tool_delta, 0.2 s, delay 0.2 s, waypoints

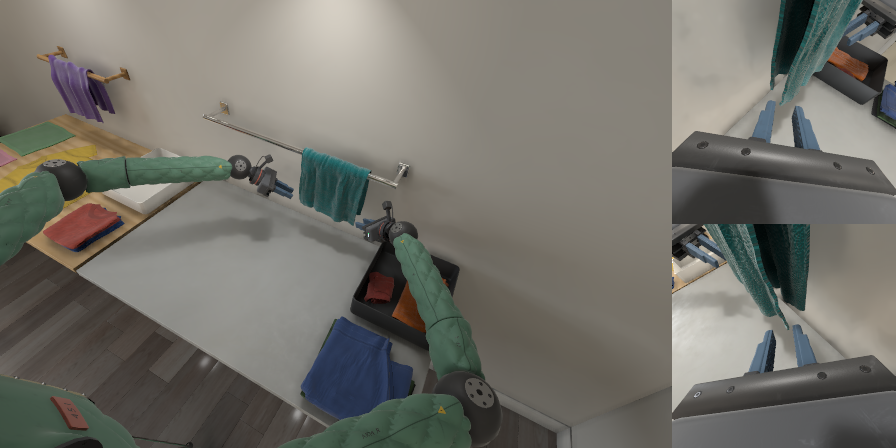R 166 790 809, -50 50 71, 82 0 57, 25. L -111 786 950, 87 50 1, 1 0 -100, 25. Base. Camera 1011, 6 70 71, 100 -9 0

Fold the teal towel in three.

R501500505499499501500 L500499506500500500500 B500501500
